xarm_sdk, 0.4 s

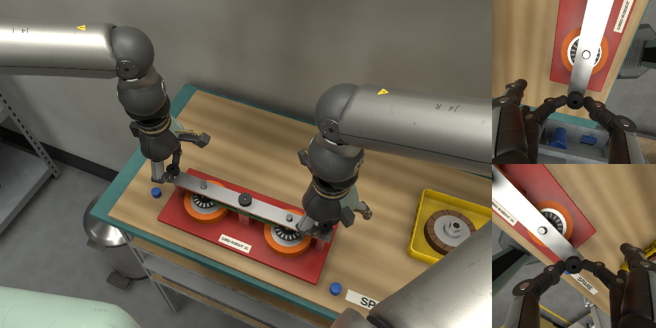R 453 -294 134, 5 -5 -100, 60 -79 7, 21, tips 0 -21 145, 23 77 145, 0 18 146, -23 78 145. L 541 24 135, 6 -1 -100, -99 12 -6, 22, tips 0 22 145, 23 -78 145, 0 -17 146, -23 -79 145. Base. Camera 80 -229 838, 57 12 -82, 16 -99 -4
right.set_servo_cartesian([453.1, -294.4, 133.7, 175.7, -0.5, 37.3])
right.set_gripper_position(145)
right.move_thumb(0.0, -20.8, 144.6)
right.move_index(23.0, 77.2, 145.1)
right.move_middle(0.0, 18.4, 145.8)
right.move_ring(-23.0, 78.0, 145.0)
left.set_servo_cartesian([541.4, 24.4, 134.6, -176.3, -0.1, -97.0])
left.set_gripper_position(147)
left.move_thumb(0.0, 22.4, 144.6)
left.move_index(23.0, -78.2, 145.0)
left.move_middle(0.0, -17.1, 145.9)
left.move_ring(-23.0, -78.5, 144.5)
base.move(0.0, 0.0, 0.0)

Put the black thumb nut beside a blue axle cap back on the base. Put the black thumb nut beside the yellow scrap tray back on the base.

right.set_servo_cartesian([452.8, -294.0, 128.6, 175.7, -0.5, 37.3])
right.set_gripper_position(46)
right.move_thumb(0.0, -13.1, 142.3)
right.move_index(23.0, 77.8, 145.0)
right.move_middle(0.0, 6.9, 141.8)
right.move_ring(-23.0, 77.9, 145.1)
left.set_servo_cartesian([541.1, 24.5, 128.8, -176.3, -0.1, -97.0])
left.set_gripper_position(50)
left.move_thumb(0.0, 13.8, 141.8)
left.move_index(23.0, -78.5, 145.1)
left.move_middle(0.0, -6.1, 142.9)
left.move_ring(-23.0, -77.8, 145.1)
